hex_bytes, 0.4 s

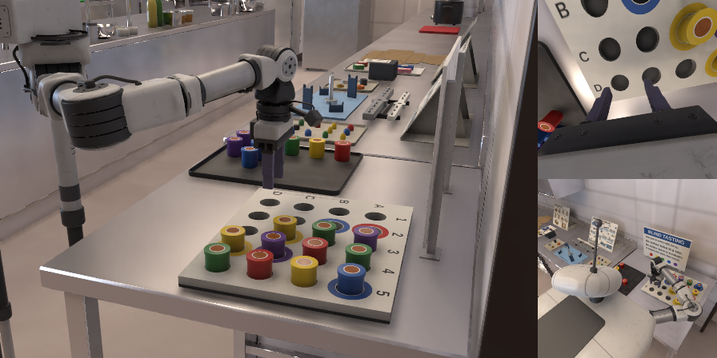R 15 403 1113, 0 100 0, -30 0 -95, 56. Base. Camera 487, 1 34 94, 100 -2 0

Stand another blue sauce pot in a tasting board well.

5C439A8088008008007CA800800800
